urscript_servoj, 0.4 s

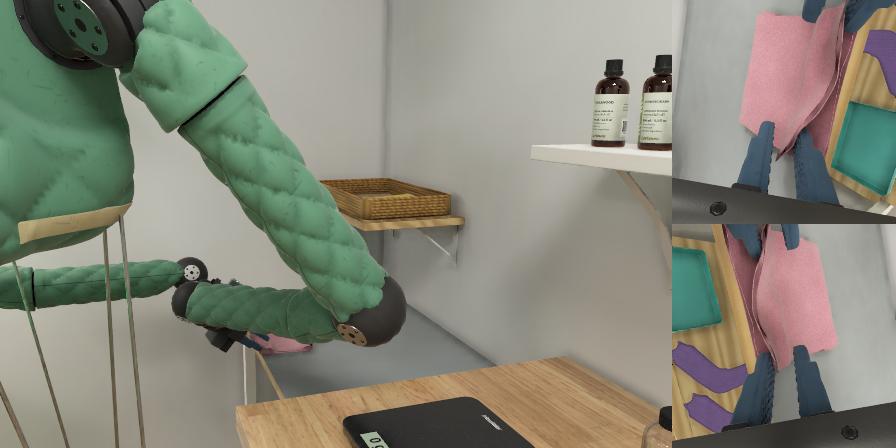R joints 35 21 -91 102 -17 -92 25, 584 46 833, 76 -19 -62, 53 -36 77, 18. L joints 0 28 -27 103 47 -42 -110, 653 122 836, 50 -59 -63, -53 36 -77, 18. Torso joints 942. Base. Camera -360 -895 1360, 78 60 -18, 61 -80 0
servoj([0.6044, 0.3706, -1.5931, 1.7840, -0.2908, -1.6124, 0.4400]) # right
rq_move(213) # right
servoj([0.0020, 0.4919, -0.4798, 1.8059, 0.8211, -0.7372, -1.9113]) # left
rq_move(213) # left
set_torso([0.942])
set_base([0.000, 0.000, 0.0000])

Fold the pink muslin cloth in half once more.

servoj([0.6023, 0.3631, -1.6049, 1.7975, -0.2944, -1.6369, 0.4442]) # right
rq_move(208) # right
servoj([-0.0180, 0.5132, -0.4730, 1.8282, 0.8318, -0.7317, -1.9087]) # left
rq_move(208) # left
set_base([0.000, 0.000, -0.0001])
